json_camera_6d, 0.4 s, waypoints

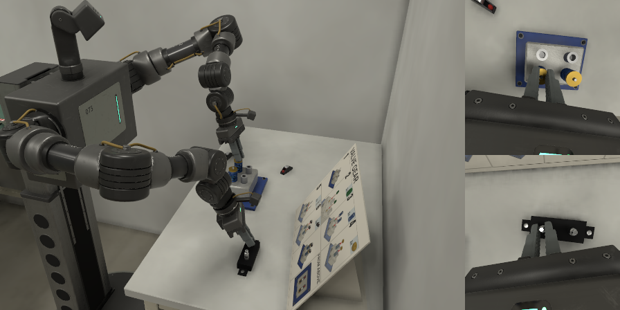R 48 237 1163, 46 76 45, 1 50 -86, 10. L 23 5 1406, 30 88 36, -41 46 -79, 12. Base. Camera 830, 0 -87 -50
{"right": {"position": [0.048, 0.237, 1.163], "rotation": [0.887, -0.405, -0.220, 0.014, 0.502, -0.865], "gripper": 0.010}, "left": {"position": [0.023, 0.005, 1.406], "rotation": [0.859, -0.086, -0.504, -0.415, 0.460, -0.785], "gripper": 0.012}, "base": [0.000, 0.000, 0.000]}

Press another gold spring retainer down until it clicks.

{"right": {"position": [0.049, 0.229, 1.158], "rotation": [0.889, -0.401, -0.219, 0.015, 0.504, -0.864], "gripper": 0.000}, "left": {"position": [0.024, 0.009, 1.409], "rotation": [0.863, -0.071, -0.501, -0.419, 0.456, -0.786], "gripper": 0.016}, "base": [0.000, 0.000, 0.000]}
